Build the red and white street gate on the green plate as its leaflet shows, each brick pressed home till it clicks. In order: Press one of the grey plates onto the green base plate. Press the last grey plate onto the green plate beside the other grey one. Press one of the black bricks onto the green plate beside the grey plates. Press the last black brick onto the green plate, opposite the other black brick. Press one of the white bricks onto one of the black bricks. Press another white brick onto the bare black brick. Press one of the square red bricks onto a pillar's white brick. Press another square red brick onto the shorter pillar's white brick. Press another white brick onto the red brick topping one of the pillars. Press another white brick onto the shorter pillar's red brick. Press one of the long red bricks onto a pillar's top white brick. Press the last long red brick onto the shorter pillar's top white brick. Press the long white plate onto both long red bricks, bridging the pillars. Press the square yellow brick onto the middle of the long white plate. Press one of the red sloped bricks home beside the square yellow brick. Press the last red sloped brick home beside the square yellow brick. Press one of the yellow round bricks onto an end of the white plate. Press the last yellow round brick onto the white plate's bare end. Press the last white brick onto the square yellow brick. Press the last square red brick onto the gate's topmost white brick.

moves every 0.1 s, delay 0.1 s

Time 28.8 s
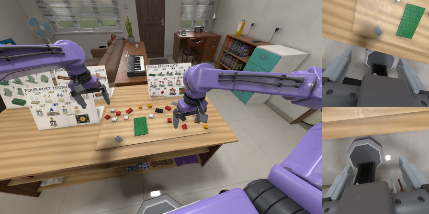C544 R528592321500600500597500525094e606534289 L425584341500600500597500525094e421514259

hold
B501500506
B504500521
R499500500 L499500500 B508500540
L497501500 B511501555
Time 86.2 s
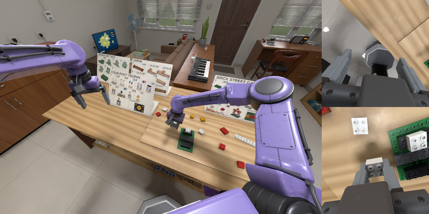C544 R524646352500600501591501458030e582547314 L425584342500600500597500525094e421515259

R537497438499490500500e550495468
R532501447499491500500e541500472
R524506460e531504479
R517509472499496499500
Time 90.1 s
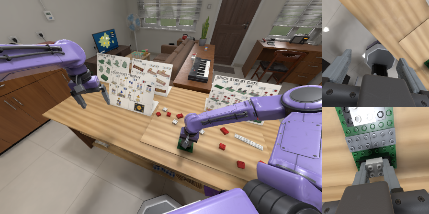C544 R539654328500600500595500470030e601548304 L425584342500600500597500525094e421515259

R500500500499500500514
hold
hold
hold
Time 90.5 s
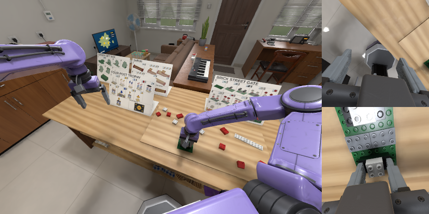C544 R539654328500600500595500470044e601548304 L425584342500600500597500525094e421515259

R500498500
R501486500500498500500
R504471500500495500500
R512455500500484500500e528494472
R523447499500473500500
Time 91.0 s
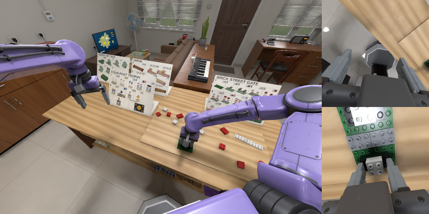C544 R539651328500600500596500471044e602547302 L425584341500600500597500525094e421515259

R539451498500464500500
R551461497500460500500e556542442
R555477497500462500500e552567442
R551490497499465500500e541596447
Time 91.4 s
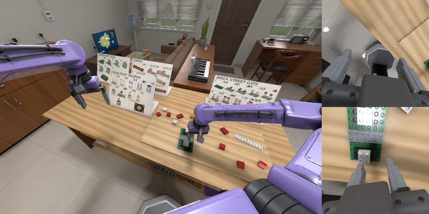C544 R547637328500600500600500497044e617551288 L425584342500600500597500525094e421515259

R547500497499467499500e524610452
R551508497499465499500e509605451
R560515497500462498500e499589446
R568521496500460498500e492573444
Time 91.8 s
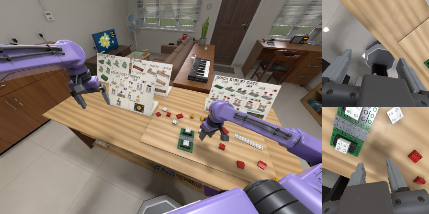C544 R563634328498600500592502538044e627583272 L425584342500600500597500525094e421515259

R570524496500459498500e486562448
R563525495500462498500e484547457
R554524496500467498500e487531466
R542521497500476498500e491519476
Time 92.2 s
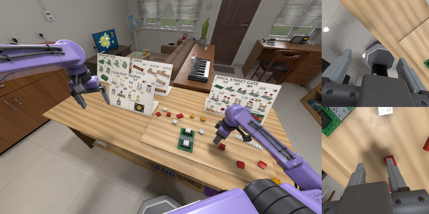C544 R584640327498600500568501573044e623604255 L425584342500600500597500525094e421515259

R532516498500485498500e493513483
R520510498
hold
hold
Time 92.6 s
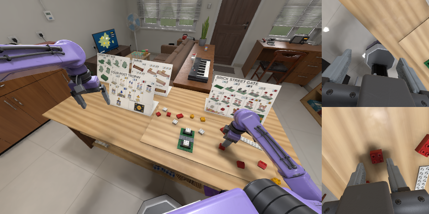C544 R595645326499600500551500586044e621609249 L425584342500600500597500525094e421515259

R501501500
hold
hold
R501517500
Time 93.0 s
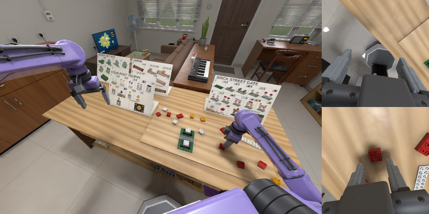C544 R596646326500600500550500586044e621610248 L425584342500600500597500525094e421515259

R502532500e494509493
R502540500e493511492
R501536500e496505493
R501527500e499501495
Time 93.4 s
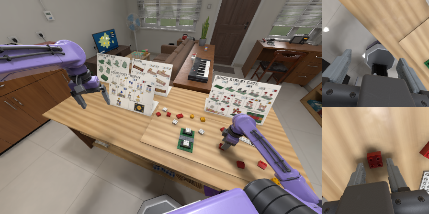C544 R596654326500600500551500586044e619612247 L425584342500600500597500525094e421515259

R500518499e502497497
R500510499e502497498
hold
hold
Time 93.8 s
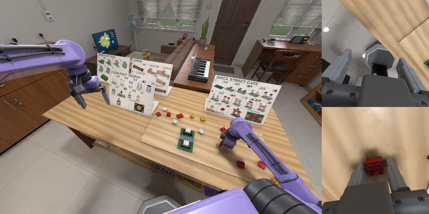C544 R596660326500600500551500586044e619612246 L425584342500600500597500525094e421515259

hold
R500500500
hold
R500500500500500500460
R500500500500500500460
R500500500500500500470
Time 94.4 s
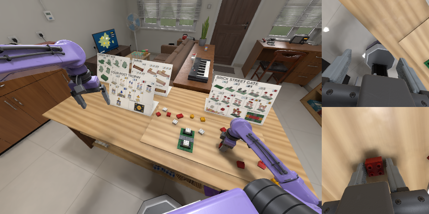C544 R596661326500600500551500586030e619612246 L425584342500600500597500525094e421515259

hold
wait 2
R492487504500499500500
R481474509500498500500
R462463519500495500500e516470540
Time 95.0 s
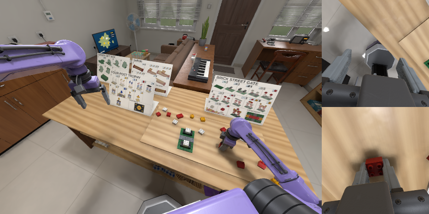C544 R596660326500600500550500586030e620611246 L425584342500600500597500525094e421515259

R448461526500493500500e520449557
R450469524500493500500e516446557
R460479519500495501500
R469487514500496501500
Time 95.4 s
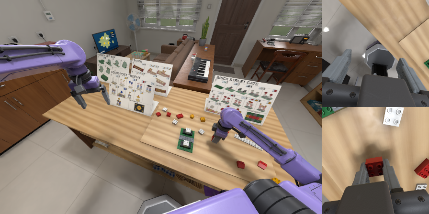C544 R582648334501600500544499590030e625599261 L425584342500600500597500525094e421515259

R476490511e503454531
R480491511500498501500e500424535
R479492511500497501500e492414538
R473490515500496501500e480408543
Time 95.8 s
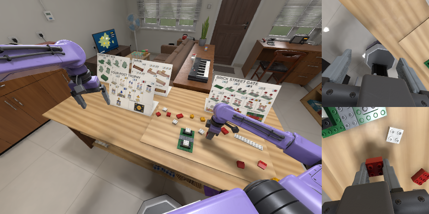C544 R573645337501600500541500591030e626583272 L425584342500600500597500525094e421515259

R456489523500494501500e462419555
R440488530500492501500e447433563
R433491532500491501500e443452560
R437496528500492502500
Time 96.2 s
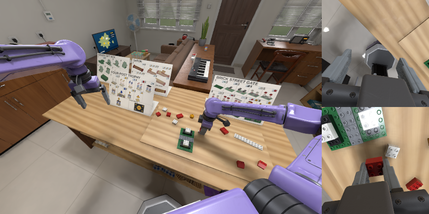C544 R562641344501600499536500593030e618555288 L425584342500600500597500525094e421515259

R450503521501494502500
R466507514501496502500
R481507508
hold
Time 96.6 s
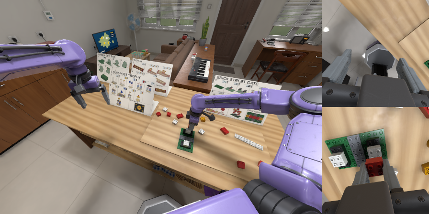C544 R547642351501600500530500595030e603547301 L425584342500600500597500525094e421515259

hold
hold
hold
R501506499
R502511499
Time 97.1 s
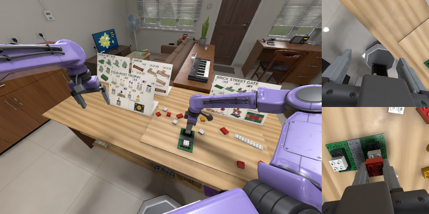C544 R546643351500600500530500595030e601547303 L425584342500600500597500525094e421515259

R502516499
R502515500
R501513500
R500509500
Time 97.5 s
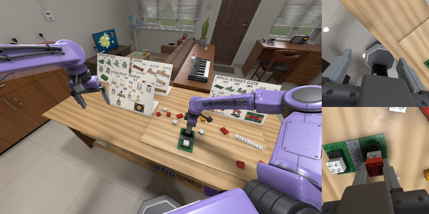C544 R546646351500600500530500595030e601549304 L425584342500600500597500525094e421515259

R500505500
hold
hold
hold
R499502499500501500500
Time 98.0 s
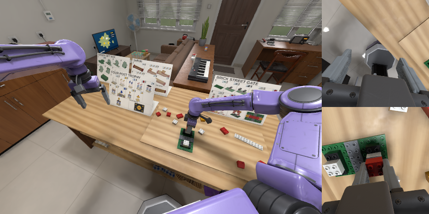C544 R546648351500600500530500595030e600549305 L425584342500600500597500525094e421515259

R499502498
hold
R499502499
R499505499
R500509499
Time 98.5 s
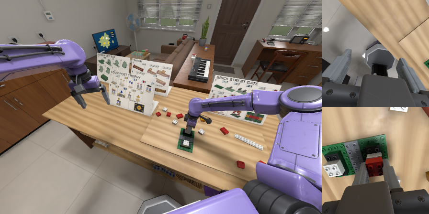C544 R546649351500600500530500595030e600549304 L425584342500600500597500525094e421515259

R500512499
R500513499
hold
hold
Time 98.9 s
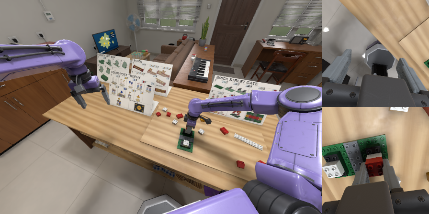C544 R546650352500600501530499595030e600550306 L425584342500600500597500525094e421515259

R500506499
R500502499
R500500499e503502499
hold
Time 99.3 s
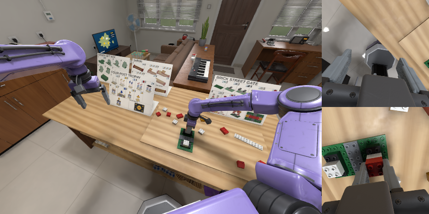C544 R546649351500600500530500595030e600549305 L425584342500600500597500525094e421515259

hold
hold
hold
R499500499499500500514
hold
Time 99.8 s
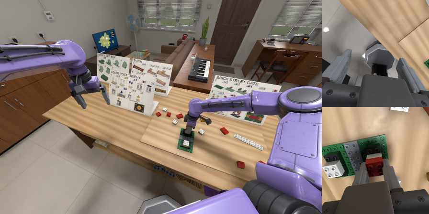C544 R546650351500600500531500595030e600550305 L425584342500600500597500525094e421515259

hold
hold
R500497501
R498484503
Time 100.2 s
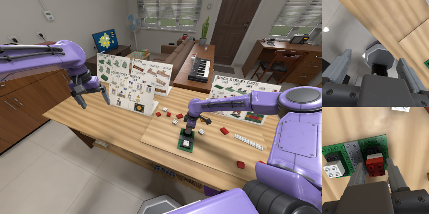C544 R546650351500600500530500595044e600550305 L425584342500600500597500525094e421515259

R494470509
R483460524
R471460541e468488516
R460473556e451498528
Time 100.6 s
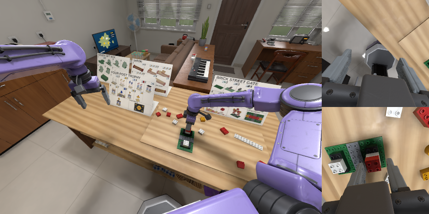C544 R543641355500600500531500595044e599547305 L425584342500600500597500525094e421515259

R452490565500500500500e438511536
R449506569e429526539
R449517569
R453522562
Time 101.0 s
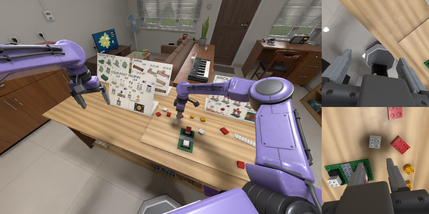C544 R530637374501600499531501595044e582548314 L425584342500600500597500525094e421515259

R460523552
R469520540
R477516529
R487511518
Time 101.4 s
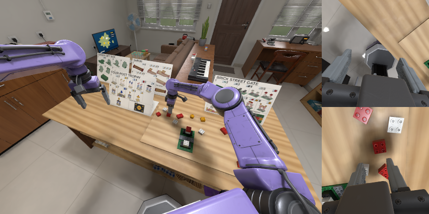C544 R518644390500600498531501595044e560562322 L425584341500600500597500525094e421514259

hold
R498503504
hold
hold
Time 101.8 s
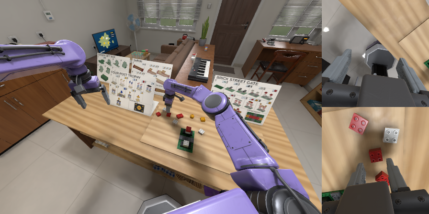C544 R515646393500600499531501595044e553568322 L425584342500600500597500525094e421515259

hold
R501517500
R502532500
R502541500
R501537500
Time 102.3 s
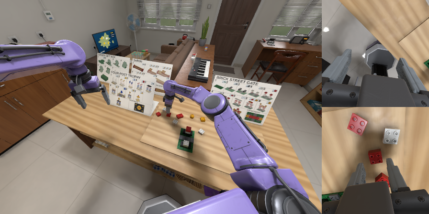C544 R515649394500600500531500595044e552570322 L425584342500600500597500525094e421515259

R501527500
R500517500
R500509500
hold
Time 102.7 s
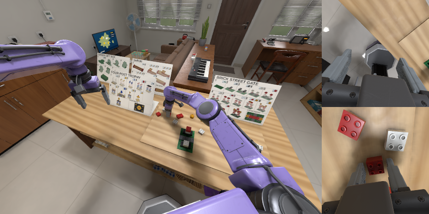C544 R516659393500600500531500595044e549577322 L425584342500600500597500525094e421515259

hold
hold
hold
R500500500500500500460
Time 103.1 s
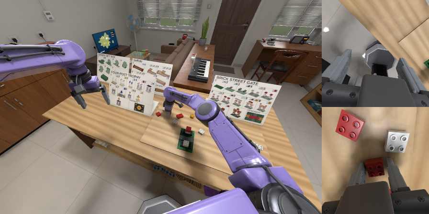C544 R516660394500600500531500595044e549578322 L425584342500600500597500525094e421515259

R500500500500500500460
R500500500500500500460
R500500500500500500490
R500500500500500500490
R500500500500500500490
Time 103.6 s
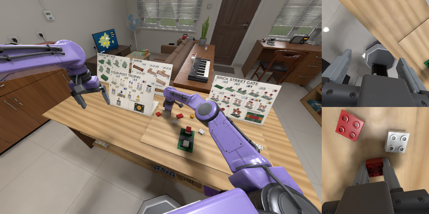C544 R516660394500600500531500595030e549578322 L425584342500600500597500525094e421515259

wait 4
R502485493
R505471485e532461502
R512460469e551442500
R517458453e561437492
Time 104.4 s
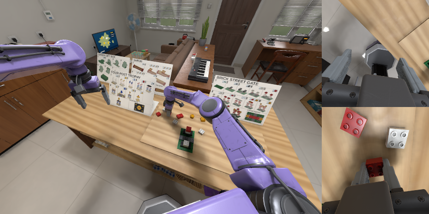C544 R516656391500600500531500595030e552573322 L425584341500600500597500525094e421515258

R522462437e565438485
R525467426e565442476
R527474418e563450470
R529479414e559459466
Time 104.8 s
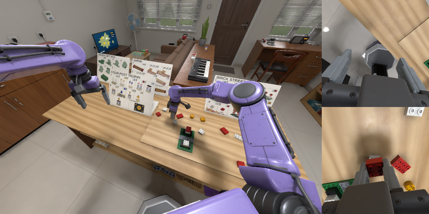C544 R523645374500600501531499595030e571554319 L425584342500600500597500525094e421515259

R529485413e556468464
R530490412e553476462
R527496418e547484464
R524501427e540491468
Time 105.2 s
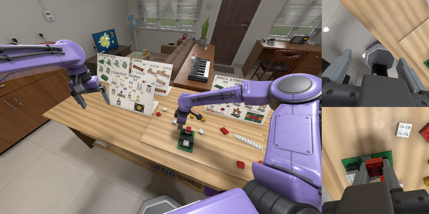C544 R532640348500600501531499595030e590542308 L425584342500600500597500525094e421515259

R518506443e529497477
R513510459
R508510475
hold
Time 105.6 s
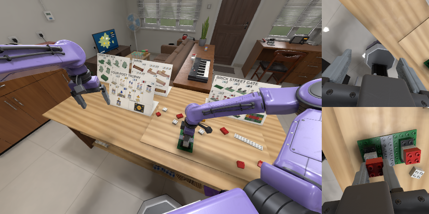C544 R538641331500600500531500595030e600540300 L425584342500600500597500525094e421515259

R502503494500499500500
hold
hold
hold
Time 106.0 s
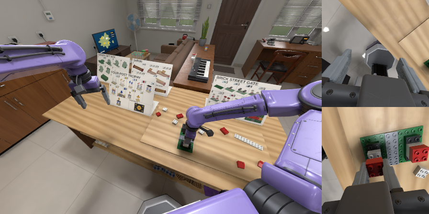C544 R539643328500600500530500595030e602541299 L425584342500600500597500525094e421515259

R500506500
R500512500
R500516500
R500516500
R500512500
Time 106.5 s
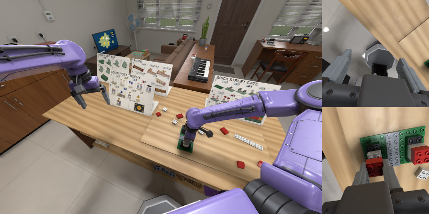C544 R539645328500600500530500595030e601542300 L425584342500600500597500525094e421515259

R500509500
hold
hold
hold
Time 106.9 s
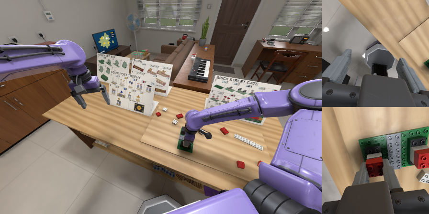C544 R539649328500600500530500595030e600543302 L425584342500600500597500525094e421515259

R500505500
R500509500
R500511500
R500512500
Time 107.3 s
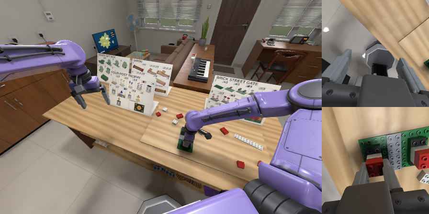C544 R539650329500600500530500595030e599543302 L425584342500600500597500525094e421515259

hold
R500510500499501500500
R500505500e502505501
R500501500
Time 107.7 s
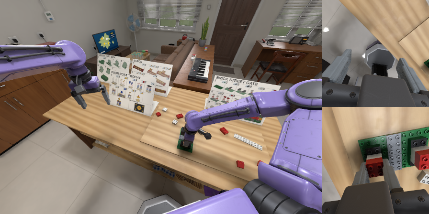C544 R538650329500600501530499595031e599543303 L425584342500600500597500525094e421515260

R500500500
hold
hold
hold
hold
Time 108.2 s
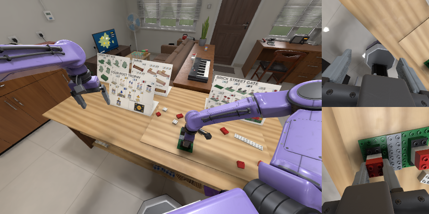C544 R538649328500600500530500595030e600543302 L425584342500600500597500525094e421515259

R500500500500500500514
hold
hold
hold
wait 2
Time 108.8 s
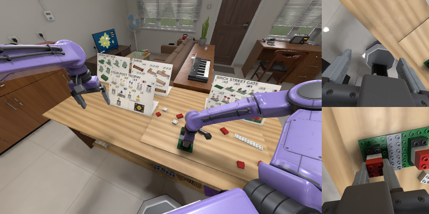C544 R538650328500600500531500595043e600543302 L425584342500600500597500525094e421515259

R501498500
R502486501
R505472503500502500500
R515457512500508500500
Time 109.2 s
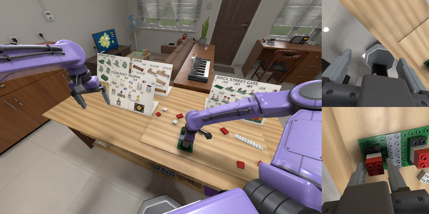C544 R539648328500600500531500595044e600543301 L425584341500600500597500525094e421515259

R527452521500515500500e524491470
R541461531500520500500e527499470
R551477539499522500500e525508477
R557498544499523499500e519514487
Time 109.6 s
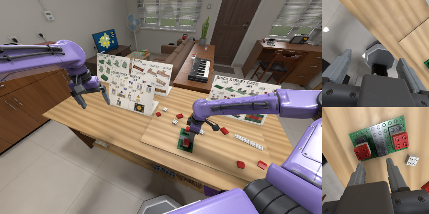C544 R547635335499600501544500590044e607540293 L425584342500600500597500525094e421515259

R558513545499523499500
R552525539500521499500
R543530531500519499500
R530529521501514499500
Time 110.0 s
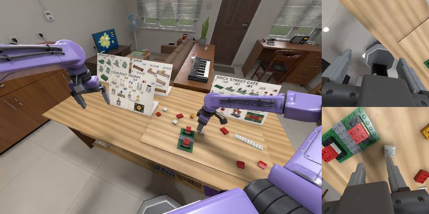C544 R563638348499600499564501577044e612544290 L425584341500600500597500525094e421515259

R520526514501509499500
R511518507
hold
R502504501500501500500
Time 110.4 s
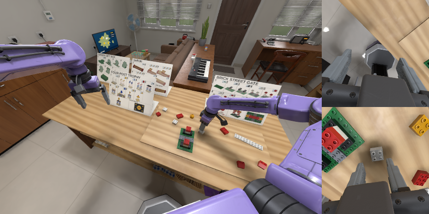C544 R570645352500600500571500570044e611547293 L425584342500600500597500525094e421515259

hold
R500500500
hold
R500502500
R500517501500501500500e498506506
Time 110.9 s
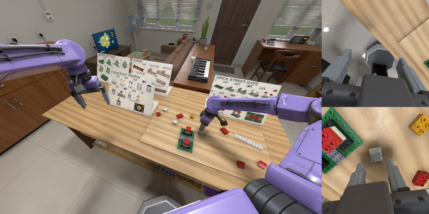C544 R570646353500600500572500570044e611548293 L425584342500600500597500525094e421515259

R501532501500502500500e494511513
R501539501e493514515
R500536500e493513514
R500526500
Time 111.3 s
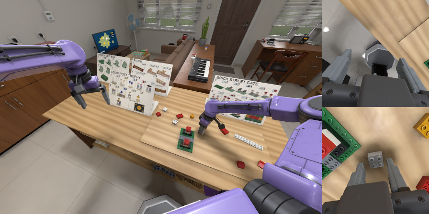C544 R570654353500600499573500569044e609550296 L425584342500600500597500525094e421515259

R500518499
hold
R500505500
hold
